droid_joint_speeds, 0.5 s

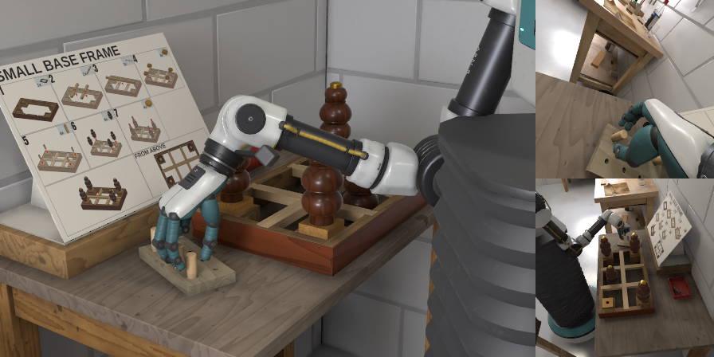R joints 13 0 99 17 -80 -28, 497 -176 52, 0 0 -100, 87 50 0, 31, tips 15 24 124, 24 70 126, 6 70 125, -10 41 66, -21 39 59. Torso joints 404. Base. Camera 408 908 566, -3 -94 -34, -100 3 -1

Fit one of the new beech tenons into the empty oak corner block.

[0.00, 0.00, 0.00, 0.00, 0.00, 0.00, 0.80, 0.000, 0.013, -0.001, 0.000, -0.017, 0.000, 0.000, -0.012, 0.000, 0.000, 0.000, 0.000, 0.000, 0.000, 0.000, 0.000, 0.000, 0.000, 0.000]
